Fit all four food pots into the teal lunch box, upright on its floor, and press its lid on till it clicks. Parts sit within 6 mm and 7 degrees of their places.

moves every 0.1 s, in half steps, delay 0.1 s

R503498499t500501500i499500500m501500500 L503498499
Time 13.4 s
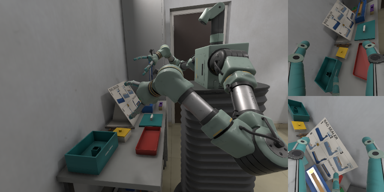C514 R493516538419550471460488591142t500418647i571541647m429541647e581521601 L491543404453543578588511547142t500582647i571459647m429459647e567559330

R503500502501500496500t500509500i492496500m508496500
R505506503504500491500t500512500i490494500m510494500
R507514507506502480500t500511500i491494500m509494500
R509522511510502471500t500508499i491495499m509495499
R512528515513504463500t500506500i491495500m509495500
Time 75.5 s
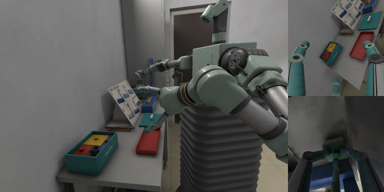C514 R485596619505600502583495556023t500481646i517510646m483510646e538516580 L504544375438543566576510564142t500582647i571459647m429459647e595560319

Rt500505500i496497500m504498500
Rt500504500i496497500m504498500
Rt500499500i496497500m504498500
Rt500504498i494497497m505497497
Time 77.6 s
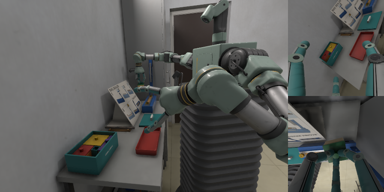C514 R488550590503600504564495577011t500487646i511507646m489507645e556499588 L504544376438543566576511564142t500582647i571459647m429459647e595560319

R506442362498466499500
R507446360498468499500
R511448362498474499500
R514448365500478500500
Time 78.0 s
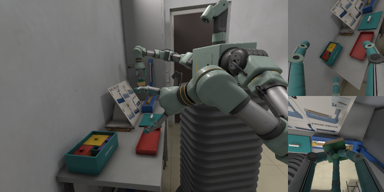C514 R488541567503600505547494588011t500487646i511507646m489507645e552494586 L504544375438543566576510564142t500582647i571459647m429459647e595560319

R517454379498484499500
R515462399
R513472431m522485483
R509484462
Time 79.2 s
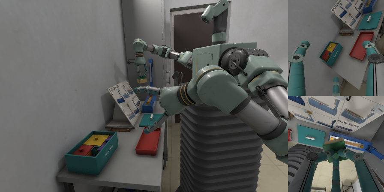C514 R491532544503600504540495592011t500486646i511507646m489507645e546488582 L504544375438543566576510564142t500582647i571459647m429459647e595560319

hold
hold
B500500501
B502506508
B506515523
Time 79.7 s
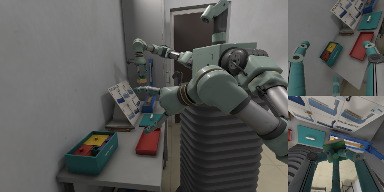C514 R491532544503600504539495592011t500486646i511507646m489507645e544488580 L504544375438543566576510564142t500582647i571459647m429459647e595560318

R502496494 B510527540
B513537555
B515545565
B516549572
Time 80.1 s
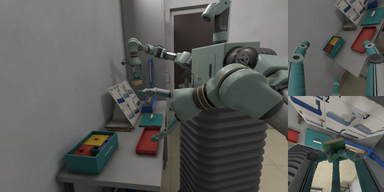C514 R477533518503600504528495596011t500486646i511507646m489507645e523488556 L511544352431543558567510573142t500582647i571459647m429459647e612560304

B516551574
B516548571
B514543563
B512535552
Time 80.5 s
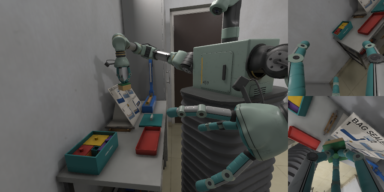C514 R463532469502600506508494600011t500486646i511507646m489507645e501488519 L530545313420542543551510585142t500582647i571459647m429459647e637560288

B508525537
B505513520
Ri480482484m521485484
hold
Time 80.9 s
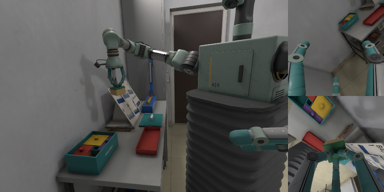C514 R461532446501600506498494600011t500486646i511507646m489507645e495488504 L542545297417542535543510590142t500582647i571459647m429459647e647560284

hold
hold
hold
hold
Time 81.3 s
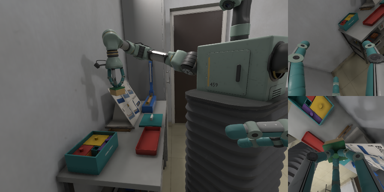C514 R460533449501600505499495600011t500486646i511506645m489506645e495488504 L541544300417543535543511590142t500582647i571459647m429459647e647560284

hold
hold
hold
R496508485
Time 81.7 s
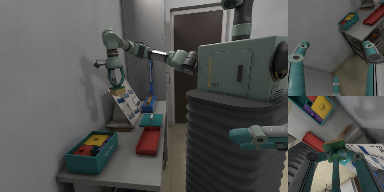C514 R460532448501600505499495600011t500486646i512506645m489506645e495488504 L541544299417543535543510590142t500582647i571459647m429459647e647560284

R490518462500498500500
R480536429500492500500
R474548406500484500500
R470556391500476500500
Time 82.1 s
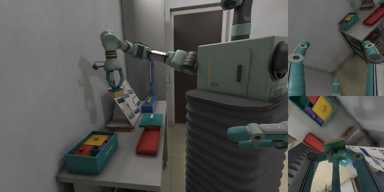C514 R458536441501600506496495600011t500486646i512506645m489506645e489488497 L541544299417543535543511590142t500582647i571459647m429459647e647560284

R469560385500470500500
R469562382499464502500
R470564381499460502500
R470566381497458501500
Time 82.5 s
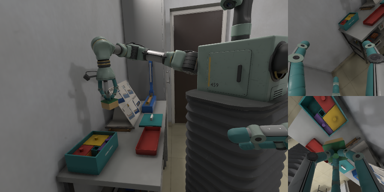C514 R452547421500600506479494598011t500486646i512506646m489506645e480490480 L541544299417543535543510590142t500582647i571459647m429459647e647560284

R468566379497456501500
R469566382497460501500
R467566384499462502500t500521488m521484484
R470566391499470502500
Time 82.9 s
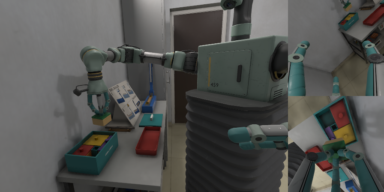C514 R446559401499600506456495590011t500486646i512506646m489506645e475495460 L541544299417543535543510590142t500582647i571459647m429459647e647560284

R473566400499478502500
R480560426499486502500
R488550453
R495530479
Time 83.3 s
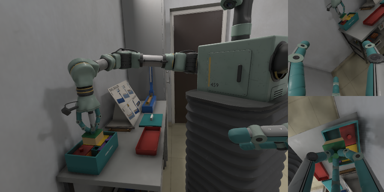C514 R442570385499600506445495584011t500486646i512506645m489506645e473501444 L541544299417543535543510590142t500582647i571459647m429459647e647560284

hold
R501502503
hold
hold
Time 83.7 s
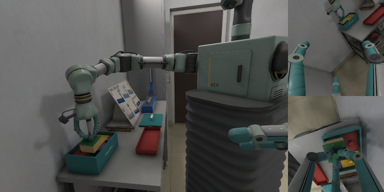C514 R441573383498600505445495583011t500486646i512506645m489506645e473503443 L541544299417543535543510590142t500582647i571459647m429459647e647560284

hold
R501498503496500499500
R502502504489500498500
R502506504488500497500
R502510504488500497500
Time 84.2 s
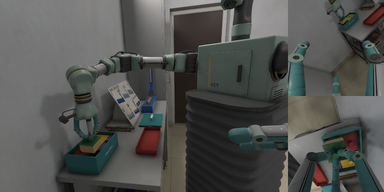C514 R441574383499600502445498583011t500486646i512506645m489506645e473504446 L541544299417543535543510590142t500582647i571459647m429459647e647560284

R501512503
R501512503
R502510501
R503510502
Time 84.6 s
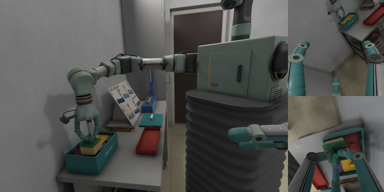C514 R441576383500600498445502583011t500486646i512506645m489506645e473506447 L541544299417543535543510590142t500582647i571459647m429459647e647560284

R504510501
R506512499
R504512498
R503512499
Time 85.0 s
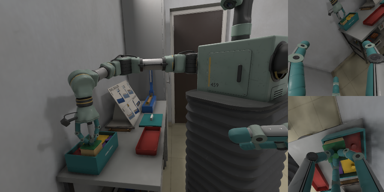C514 R442578383500600498445502583011t500486646i512506645m489506645e473508447 L541544299417543535543510590142t500582647i571459647m429459647e647560284

R502510501
R503510502
R503510502
R503512502m520485485
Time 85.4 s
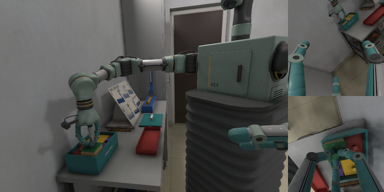C514 R442581382500600498445502583011t500486646i512506645m489506645e473509446 L541544299417543535543510590142t500582647i571459647m429459647e647560284

R501512503
R501512503
R501510503
R502510501
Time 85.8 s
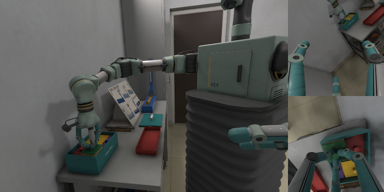C514 R442583382500600498445502583011t500486646i512506645m489506645e473511446 L541544299417543535543510590142t500582647i571459647m429459647e647560284

R502510501
R503512502
R502512504
R502512504
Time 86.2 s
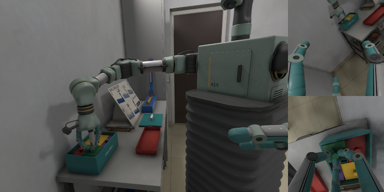C514 R442586382500600498445502583011t500486646i512506645m489506645e473512446 L541544299417543535543510590142t500582647i571459647m429459647e647560284

R501512503
R501512503
R502510501
R502510501
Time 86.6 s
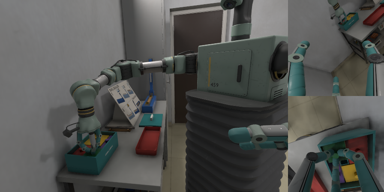C514 R442588382500600498445502583011t500486646i512506645m489506645e473513446 L541544299417543535543510590142t500582647i571459647m429459647e647560284

R503510502
R502512504
R502510504
hold
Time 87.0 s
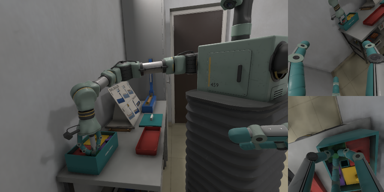C514 R442591382500600498445502583011t500486646i512506646m489506645e473515445 L541544299417543535543510590142t500582647i571459647m429459647e647560284

R502496501
hold
hold
hold
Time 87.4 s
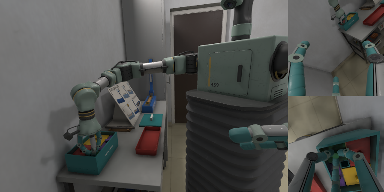C514 R442590382500600498445502583011t500486646i512506646m489506645e473515445 L541544299417543535543510590142t500582647i571459647m429459647e647560284

R502496504
hold
R502498504t500516491i486488490m514489490
Rt500505498i496496498m504497498
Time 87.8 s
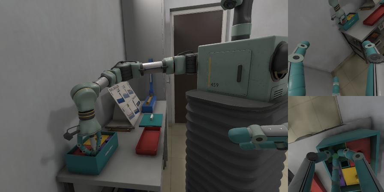C514 R442590382500600498445502583011t500486646i512506646m488506645e473515445 L541544299417543535543510590142t500582647i571459647m429459647e647560284

Rt500499500i501500500m499500500
Rt500498500i502501500m498501500
Rt500497500i502501500m498501500
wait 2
Rt500499500
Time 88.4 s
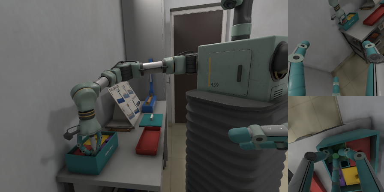C514 R442590382500600498445502583017t500482646i514508646m486508646e473515445 L541544299417543535543510590142t500582647i571459647m429459647e647560284

R502494504i501501500
R508478510498500503500m499501500
R516458523494498506500
R534440550489498512500t500501500m499500500
R552434576484498516500
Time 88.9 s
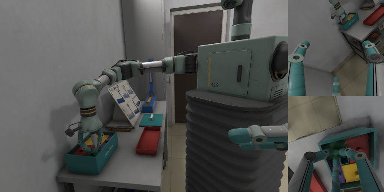C514 R444585385497600495444502583019t500482646i515509646m485508646e473512452 L541544298417543535543510590142t500582647i571459647m429459647e647560284

R568440599481496521500t500499500i501500500m499501500
R576450612481492521500i501501500
R579464619485486519500m499501501
R578474620490484515500i501501501m499501501
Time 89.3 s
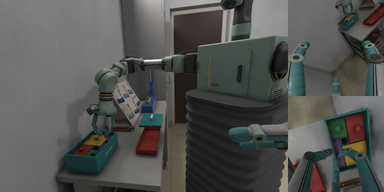C514 R455577402485598485441504580021t500481646i516509646m484509646e478508480 L541544299417543535543510590142t500582647i571459647m429459647e647560284

R577484622498480511500
R574492622506478506500
R570498625513474499500
R566504627516470494500
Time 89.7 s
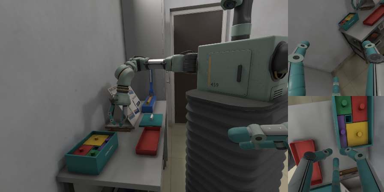C514 R467575423482597483431500573022t500481646i517510647m484509647e489508501 L541544299417543535543510590142t500582647i571459647m429459647e647560284

R564510630517468490500
R562512629517466490500
R560514630513464487500
R558512628511464488500
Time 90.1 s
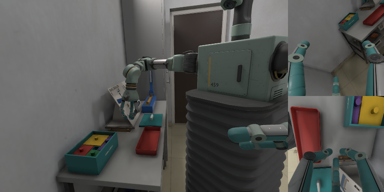C514 R478577445490599489418498558022t500481646i517510647m484509647e504510518 L541544299417543535543510590142t500582647i571459647m429459647e647560284

R557512630506464487500
R560512630505464489500
R562514629503464492500e634522569
R566516627502466494500e638516560
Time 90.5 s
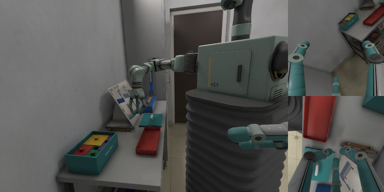C514 R487579467498600491408502540022t500481646i517510647m484509647e525513531 L541544299417543535543510590142t500582647i571459647m429459647e647560284

R571522623505468496500e638510550
R574524620508470498500e632500536
R573530610512474501500
R569532597513478502500
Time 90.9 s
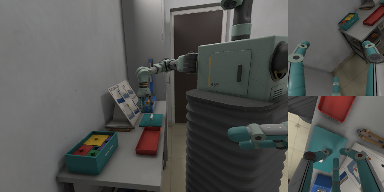C514 R499584487501600494403502523022t500481646i517510647m484509647e548514539 L541544299417543535543510590142t500582647i571459647m429459647e647560284

R556536574511484502500
R541530550509490501500
R523520527504494501500
Re512506501
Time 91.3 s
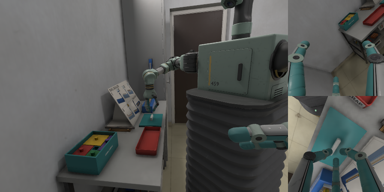C514 R507589497500600499401500516022t500481646i517510647m484509647e559512540 L541544299417543535543510590142t500582647i571459647m429459647e647560284

hold
hold
hold
Rt500499500i501500500m499501500
